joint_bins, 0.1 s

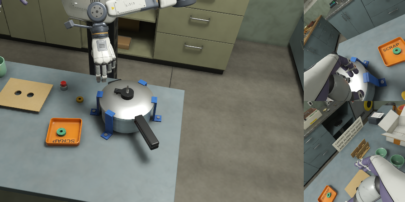R joints 108 57 -67 132 -105 99 -26, 483 -177 1155, 57 59 -58, 49 -80 -33, 96, tips 15 -12 123, 21 106 124, 4 106 125, -13 107 122, -28 104 102. L joints 121 38 -113 111 74 -82 98, 559 166 986, 0 0 -100, -91 -42 0, 39, tips 15 -20 124, 24 -74 125, 6 -75 125, -10 -41 66, -21 -39 59. Torso joints 599. Camera 1412 413 1777, -69 -3 -72, -14 99 9

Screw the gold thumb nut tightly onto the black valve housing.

128 128 128 128 128 128 128 255 128 128 128 128 128 128 128 128 128 128 128 128 128 128 128 124 113 126 124 131 120 152 108 128 128 128 128 128 128 128 128 128 128 128 128 128 128 128 129
